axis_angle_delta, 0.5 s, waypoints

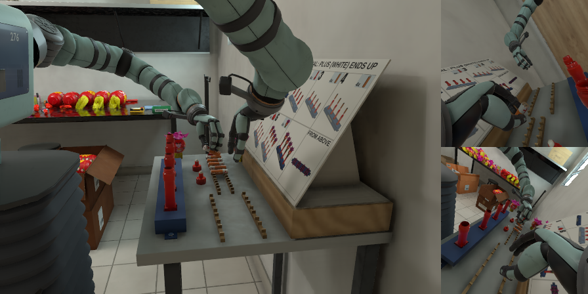R 520 -70 932, -24 1 -97, 4 100 0, 30, tips 13 18 105, 18 60 105, 4 61 105. L 498 150 880, 5 -56 -83, -56 67 -48, 11, tips 13 -26 104, 18 -49 105, 3 -50 105. Base. Camera 405 -629 1107, 14 95 -28, 99 -15 0

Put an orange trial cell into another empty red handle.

right position: 0.0 0.0 0.0; gripper: 3.0; thumb: 0.0 -0.1 0.0; index: 0.0 -0.1 0.0; middle: 0.0 0.0 0.0
left position: -4.6 0.5 5.2; rotation: -0.68 0.36 0.64 45.1; gripper: 0.0; thumb: 0.0 -0.3 0.0; index: 0.0 0.2 0.0; middle: 0.0 0.0 0.0
base: 0.0 0.0 0.0
